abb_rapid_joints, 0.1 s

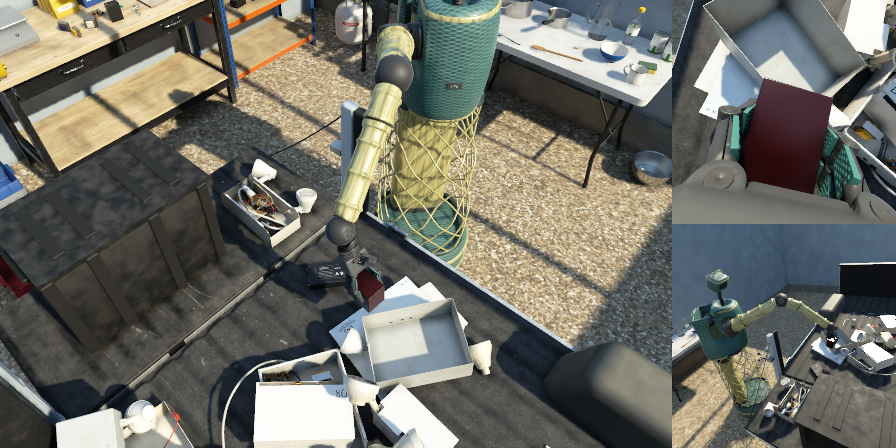R joints 114 6 -21 66 54 -51 93, 975 -385 243, 26 34 -90, 64 -76 -10, 70. Torso joints 799. Camera 1872 -491 1597, -65 1 -76, 3 100 -1
MoveAbsJ [114.1,6.0,-20.8,65.6,53.8,-51.3,92.7], vmax, fine, tool0;
g_MoveTo 69.8;
Set_torso [799.3];

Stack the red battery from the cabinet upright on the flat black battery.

MoveAbsJ [116.6,8.7,-19.6,69.8,51.2,-52.7,81.8], vmax, fine, tool0;
g_MoveTo 60.0;
